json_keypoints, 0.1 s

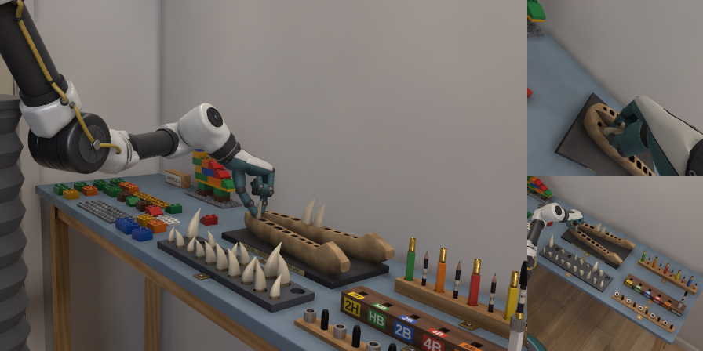R 572 -315 874, 0 -24 -97, 88 -46 11, 0, tips 14 38 123, 16 57 125, 6 45 64, -10 43 57, -22 41 52. Base. Camera -510 -860 1195, 88 43 -20, 45 -89 4
{"arm": {"points": [572.1, -287.0, 990.7, 563.2, -310.7, 872.9, 580.9, -319.8, 875.2], "thumb": [13.9, 37.8, 122.7], "index": [15.9, 57.5, 125.3], "middle": [6.2, 44.7, 64.1], "ring": [-10.4, 42.6, 57.0], "little": [-22.1, 41.0, 51.8]}, "base": [0.0, 0.0, 0.000]}

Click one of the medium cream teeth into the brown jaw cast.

{"arm": {"points": [565.3, -284.7, 965.0, 554.1, -307.1, 847.2, 571.8, -316.2, 848.9], "thumb": [21.1, 73.5, 102.7], "index": [24.0, 19.6, 102.2], "middle": [6.7, 44.6, 63.5], "ring": [-9.9, 43.3, 56.4], "little": [-21.1, 42.0, 50.8]}, "base": [0.1, 0.0, 0.000]}
